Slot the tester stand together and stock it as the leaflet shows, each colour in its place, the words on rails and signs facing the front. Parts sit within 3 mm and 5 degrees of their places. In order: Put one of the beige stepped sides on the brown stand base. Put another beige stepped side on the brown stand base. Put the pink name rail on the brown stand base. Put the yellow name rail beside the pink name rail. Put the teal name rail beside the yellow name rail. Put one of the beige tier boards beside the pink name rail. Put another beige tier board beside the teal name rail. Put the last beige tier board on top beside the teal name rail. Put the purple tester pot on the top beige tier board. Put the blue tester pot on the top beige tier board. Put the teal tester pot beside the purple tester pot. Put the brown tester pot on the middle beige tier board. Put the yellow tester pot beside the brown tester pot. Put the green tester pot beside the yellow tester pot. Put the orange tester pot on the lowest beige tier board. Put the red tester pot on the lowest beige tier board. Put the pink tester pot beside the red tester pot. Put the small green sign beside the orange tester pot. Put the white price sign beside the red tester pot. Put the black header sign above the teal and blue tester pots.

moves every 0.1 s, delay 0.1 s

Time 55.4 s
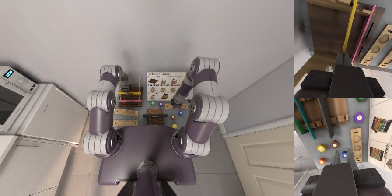C561 R563696336499600500500500600023e561570321 L456706380492600502501502400005e459594336 E500560

L500506499
hold
L499501499
hold
hold
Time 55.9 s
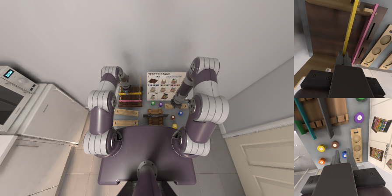C561 R563696336499600500500500600023e561570321 L456707380492600502501502400005e459595336 E500560

L499504499
L500507499
L500507499
L500506499500500501515
L499506499
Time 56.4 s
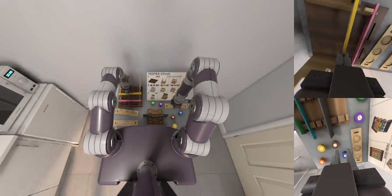C560 R563696337499600500500500600023e561570322 L456709380492600501501501400020e459597337 E500560

hold
hold
hold
hold
hold
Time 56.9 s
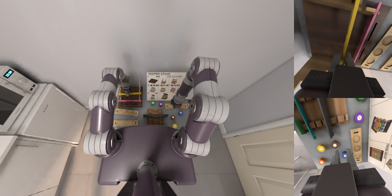C561 R563696336499600500500500600023e561570321 L456710380491600502501502400020e460598336 E500560

R499500499
R496502496 L500494499
R493504491 L500486499
R486508482 L500476499
R478512473 L500471499
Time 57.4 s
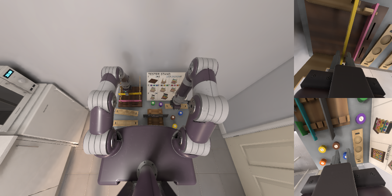C561 R559699331500600500500500600023e559571321 L456703380491600502501502400020e460593335 E500560

R471515467 L499474499
R468517464 L499483499
R467518463 L499494499
R468518463 L500502499
R476514471
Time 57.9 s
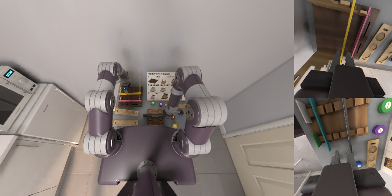C561 R543708313500600500500500600023e544580318 L456698380491600502501502400020e460588334 E500560

R485509481
R491505488
R493504490500500500500
R493504490
R491505490500500501500
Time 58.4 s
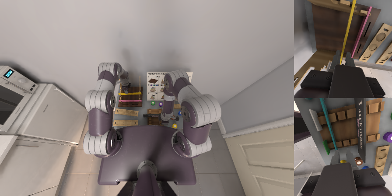C561 R539711308501600500500500600023e535584316 L456698380491600502501502400020e460588334 E500560

R491505490
R488507486
R486510483
R489511486
R494510492
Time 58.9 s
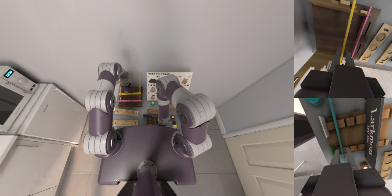C561 R533715301500600500500500600023e527590313 L456698380491600502501502400020e460588334 E500560

R498506497
Re515497475
hold
hold
hold
hold
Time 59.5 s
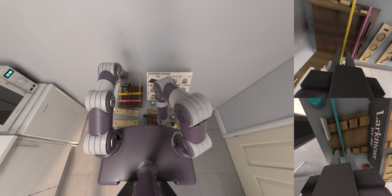C561 R533717301500600500500500600023e526592313 L456698380491600502501502400020e460588334 E500560

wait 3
R501500499 L501499499
R502500499
L501499499
L501499499
hold
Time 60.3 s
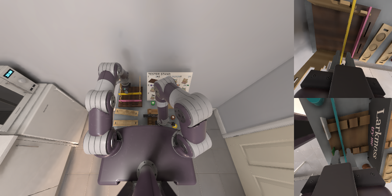C561 R533717301500600500500500600023e526592314 L456698380491600502501502400020e460588334 E500560

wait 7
R500505500
R499510500500499500500
R499515500
R500517500
R501514499
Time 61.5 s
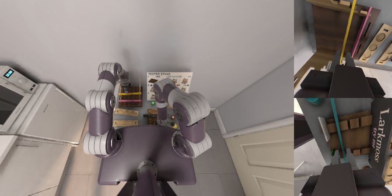C561 R533723301500600500499500600023e526598315 L457698380491600502501502400020e460588334 E500560

R501508499
R500504499
hold
hold
R500499500500500500477
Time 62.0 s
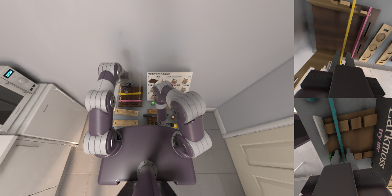C561 R533726301500600500499500600023e525601315 L456698380491600502501502400020e460588334 E500560

hold
hold
hold
L500499499500499500524
L495499497500495500500
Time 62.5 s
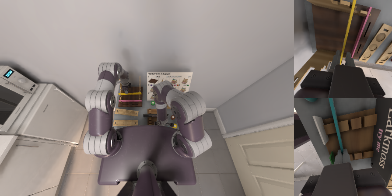C561 R533726301500600500499500600005e525600315 L456698380491600502502502400028e460588334 E500560

R500498499 L489498495500490500500
R500493499 L483498493501486499500
R499487500 L479498492501483499500
R495481507500501500500 L478498492501481499500
R491475516500502500500 L478498491501480499500
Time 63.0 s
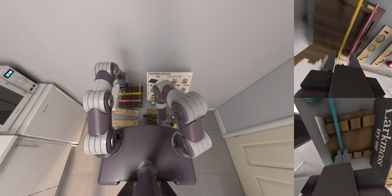C561 R532722301500600500499500600005e525595314 L449698377492600501524502403044e454586333 E500560

R487467525500503500500 L479499490501481499500
R483462530500503500500 L481499488500481499500
R481461533500503500500 L485500486500482499500
R481464533500503500500 L488501483501482499500
R485474527 L493502485501486499500
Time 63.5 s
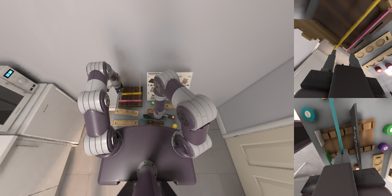C561 R524704316500600500504500600005e526576312 L439698372495600499555502417044e447584331 E500560

R489486520500502500500 L497501489500491499500
R491493516 L500501491500494500500
R492494515 L501501492500494500500
R492494514500501500500 L501500492500494500500
R492493515 L500500492500494500500
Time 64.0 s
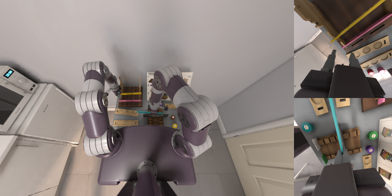C561 R518698327500600500507500600005e525572312 L437699366496600499569502427044e446583330 E500560

R492493516500502500500 L500501491500493500500
R489493520 L501502489500491499500
R487492523500502501500 L501502488501490499500
R486490525501502501500 L501502487501490499500
R482488531501502500500 L501503483500488499500
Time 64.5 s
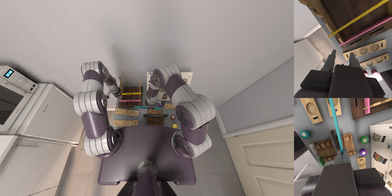C561 R511694338500600500510500599005e524572314 L437701361498600500579502439044e445582328 E500560

R477486540500503500500 L502504479500484499500
R474484546500503500500 L502506478501481499500
R474484547501503501500 L502507478501481499500
R475484545501503501500 L502508483500487499500
R476485543501504500500 L501508491500494500500
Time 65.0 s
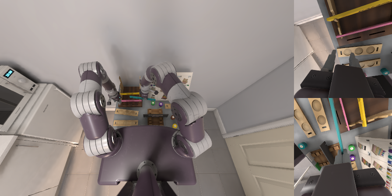C561 R498687361500600500515501599005e521577320 L438704351500600500594501465044e444582327 E500560

R480487536501503500500 L501506495
R484491528501502501500 L501502498500500500500
R490497517
R495503508
R499504502
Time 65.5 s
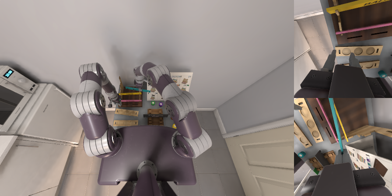C561 R491684374500600500519500598005e518585325 L438706350500600500594500466044e443583327 E500560

R501502500
R501500499500500500500
hold
hold
B505498507
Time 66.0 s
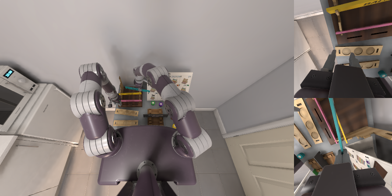C561 R490685375500600500519500598005e518586325 L438706350500600500594500466044e443583327 E500560

B516493522
B529488541
B538484555
B542482560
B540483556
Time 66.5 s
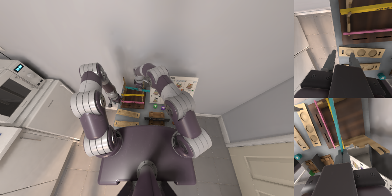C560 R491685375500600500519500598005e517586328 L438706351500600500594501466044e443583329 E500560

B532487544
B518493526
hold
hold
hold
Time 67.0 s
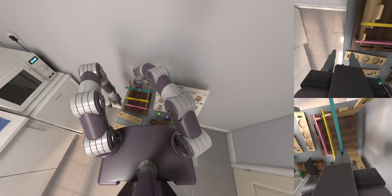C561 R490685373500600500519500598005e518585323 L438706349500600500594500466044e443583325 E500560

hold
hold
hold
hold
hold
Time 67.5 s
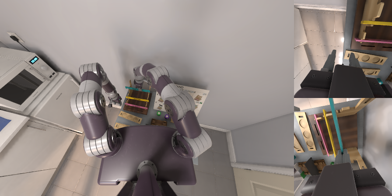C561 R490685374499600500519500598005e518586324 L438706350499600500594500466044e443583326 E500560

hold
hold
R503502500500499500500 L506502496
R504506500 L512505490
R504510499 L521510480
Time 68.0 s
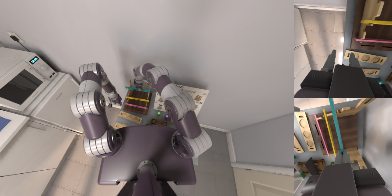C561 R491686375500600500518500598005e518587325 L440708348500600500594500466044e445584327 E500560

R504512498 L529514473
R504510498500501500500 L535517468
R503507499500502500500 L536518467
R501503499 L532517469
L525515475500501500500
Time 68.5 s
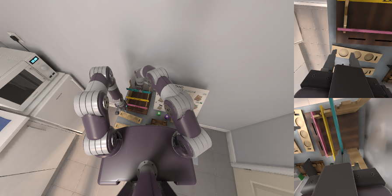C561 R492691375500600500520500598005e518590326 L456716334500600500594500466044e456590326 E500560

L515513485
L506510494
L502506498
hold
hold
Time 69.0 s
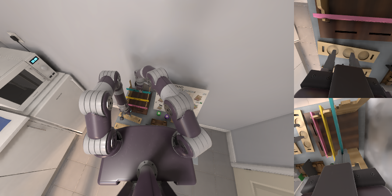C561 R492691375500600500520500598005e518590326 L460721330500600500594500465044e460594327 E500560

hold
hold
L500499499
R501498499
hold
hold
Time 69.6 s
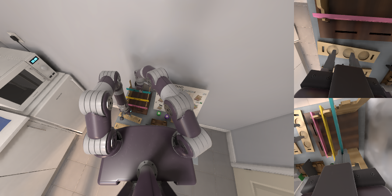C561 R492691375500600500520500598005e518590326 L460721330500600500594500465044e460594327 E500560

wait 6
R503503500500502500500
R504507502500504500500
R504509502
R502509500
R501508499501501500500
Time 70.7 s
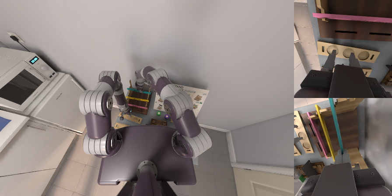C561 R493694375500600500523500597005e518593327 L460721330500600500594500465044e460594327 E500560

R500508498
R500507499
R500506499
hold
R502505499
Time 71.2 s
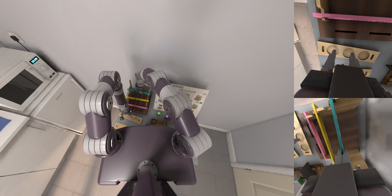C560 R492697376500600500524500597005e517595328 L460721330500600500594500465044e460594328 E500560

hold
hold
R502502499500498500500
R502499499
R501499500
hold
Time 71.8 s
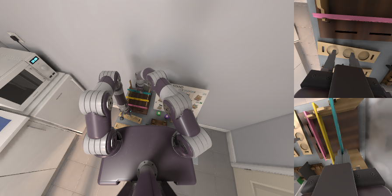C561 R493696376500600500522500598005e518595327 L460721330500600500594500465044e460594327 E500560

R501499499500501500500
hold
R501501499
R501503499
R501503499
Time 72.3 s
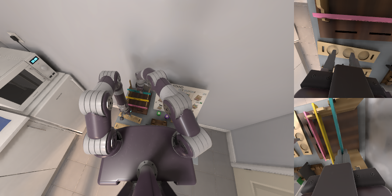C561 R492697376499600500523500597005e518595328 L460721330500600500594500465044e460594327 E500560

hold
R501501499
hold
hold
R502498498
R502496498
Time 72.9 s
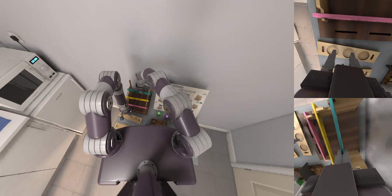C561 R493697376500600500523500597005e518596328 L460721330500600500594500465044e460594327 E500560

R500496499
hold
hold
R501500499
R501502499
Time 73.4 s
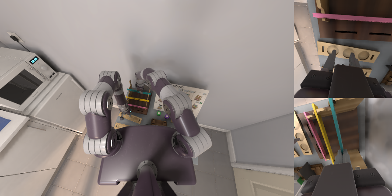C561 R492697376500600500523500597005e518595328 L460721330500600500594500465044e460594327 E500560

R501503499
R501502499
hold
hold
R501498499
R501496499
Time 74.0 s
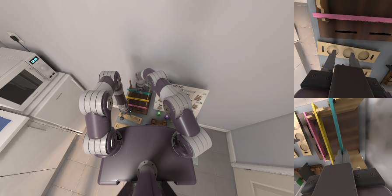C561 R492697376499600500523500597005e518596328 L460721330500600500594500465044e460594327 E500560

R501496499
hold
hold
R501500499
R501502499
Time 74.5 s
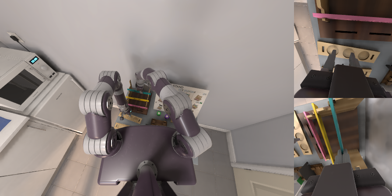C561 R493697376500600500523500597005e518595328 L460721330500600500594500465044e460594327 E500560

R501503499
R501502499
hold
hold
R501498499
R501494499
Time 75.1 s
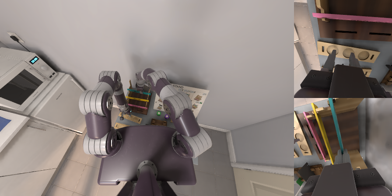C561 R492698376499600500523500597005e518596328 L460721330500600500594500465044e460594327 E500560

R501490499500499499500
R501488499
R501490498500499500500
R501492498
R500494497500499501500
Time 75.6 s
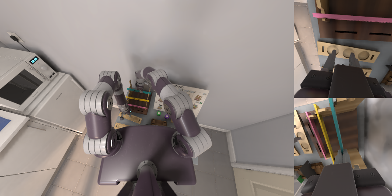C561 R493693376500600500521500598005e518592327 L460721330500600500594500465044e460594327 E500560

R500495497501498502500
R499496496501498502500
R500497496501499502500
hold
hold
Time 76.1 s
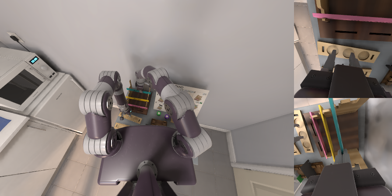C561 R492692375497600501519499598005e519589326 L460721330500600500594500465044e460594327 E500560

R500499499
hold
hold
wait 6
R502500500
R502501502
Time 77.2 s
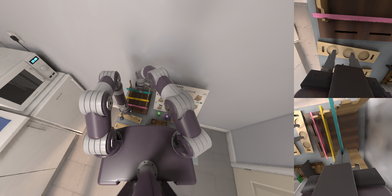C561 R492692375497600501519499598005e519590326 L460721330500600500594500465044e460594327 E500560

R502502503500502500500
R502502503500503500500
R502504501
R501507499
R500509499
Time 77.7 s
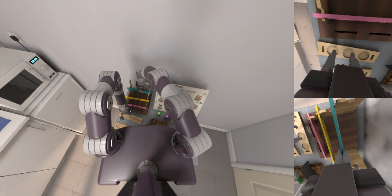C561 R493694376497600501522500598005e519593327 L460721330500600500594500465044e460594327 E500560

R500508499
R500507499
R501507499
R501505499
hold
